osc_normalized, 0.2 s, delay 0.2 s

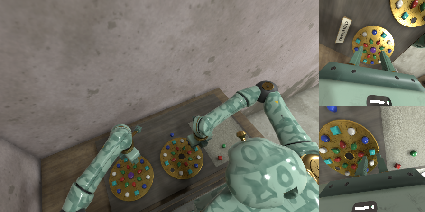R 408 -44 81, 1 1 -100, 1 -100 -1, 27. L 461 277 159, 1 0 -100, -94 -35 -1, 50. Base. Camera 130 231 928, 57 -19 -80, -40 -91 -6

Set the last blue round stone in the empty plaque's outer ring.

[-0.001, -0.004, 0.112, 0.000, 0.000, 0.000, 0.51, 0.005, 0.001, 0.111, 0.000, 0.000, 0.000, 0.08, 0.000, 0.000, 0.000]
